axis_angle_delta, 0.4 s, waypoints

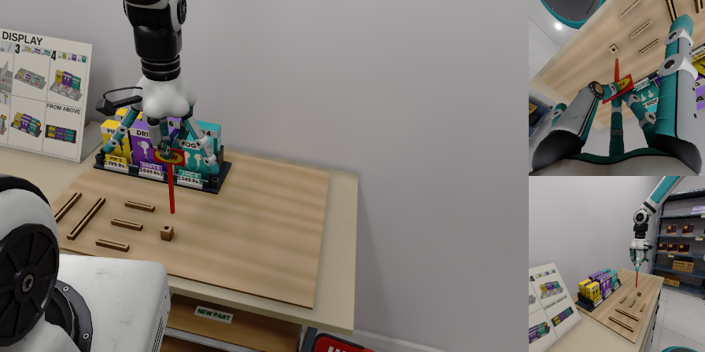R 500 -24 223, 0 0 -100, 98 -17 0, 3, tips 0 -8 147, 100 -32 140, 6 8 148, -6 8 148, -96 -31 142. Base. Camera -67 -183 637, 78 -3 -63, 3 -100 9

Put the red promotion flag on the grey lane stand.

position: 9.8 -4.7 1.8; rotation: -0.13 -0.99 -0.01 1.2; gripper: 0.0; thumb: 0.0 0.6 -0.3; index: 0.3 -0.1 -0.2; middle: -0.5 -0.6 -0.4; ring: 0.4 -0.6 -0.4; little: 0.2 0.0 0.1
base: 0.0 0.0 0.0
